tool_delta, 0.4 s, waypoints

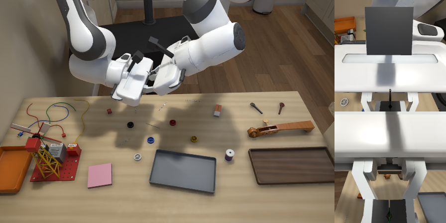R -39 528 583, 97 13 -20, -20 0 -98, 25. L -45 490 585, -80 57 16, 20 0 98, 1. Camera 738, 0 75 66, 100 1 0

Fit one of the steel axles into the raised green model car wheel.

R500500500500500500475 L499499501500500500499
